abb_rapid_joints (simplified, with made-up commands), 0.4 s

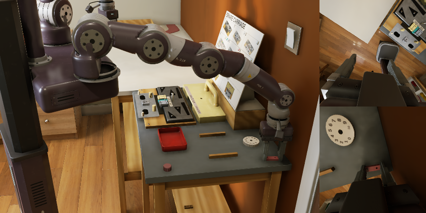R joints 26 100 -3 27 0 55 -82, 560 -429 14, 0 0 -100, 83 -55 0, 41. L joints 32 8 29 110 0 34 -32, 335 360 280, 0 0 -100, 0 -100 0, 94. Torso joints 823. Base. Camera -260 -1066 688, 46 77 -45, 85 -52 -1
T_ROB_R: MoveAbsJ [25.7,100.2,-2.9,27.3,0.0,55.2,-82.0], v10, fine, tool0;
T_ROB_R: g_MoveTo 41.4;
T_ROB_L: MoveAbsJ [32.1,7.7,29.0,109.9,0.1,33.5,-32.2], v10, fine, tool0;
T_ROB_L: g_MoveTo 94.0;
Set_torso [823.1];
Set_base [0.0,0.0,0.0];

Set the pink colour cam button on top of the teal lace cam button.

T_ROB_R: MoveAbsJ [25.3,86.8,4.2,39.2,0.0,49.6,-81.6], v150, fine, tool0;
T_ROB_R: g_MoveTo 32.4;
T_ROB_L: MoveAbsJ [32.2,7.7,29.0,109.9,0.1,33.5,-32.3], v10, fine, tool0;
Set_base [0.1,0.0,0.0];
